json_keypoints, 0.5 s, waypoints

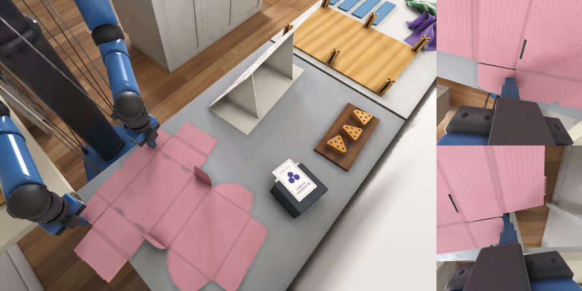R 400 -288 12, 0 -1 -100, 4 -100 1, 0. L 390 33 15, 0 2 -100, 4 -100 -2, 0. Base. Camera 814 -146 748, -27 38 -89, 81 59 0
{"right": {"points": [399.8, -286.2, 131.7, 399.8, -277.9, 11.6, 400.5, -297.9, 11.9]}, "left": {"points": [389.8, 30.4, 135.1, 390.1, 22.7, 14.9, 389.3, 42.7, 15.3]}, "base": [0.0, 0.0, 0.000]}

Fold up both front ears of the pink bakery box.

{"right": {"points": [404.8, -286.3, 130.7, 403.7, -276.2, 10.8, 404.5, -296.2, 10.7]}, "left": {"points": [390.4, 34.8, 146.2, 390.4, 24.6, 26.2, 389.7, 45.6, 26.2]}, "base": [0.0, -0.2, -0.001]}
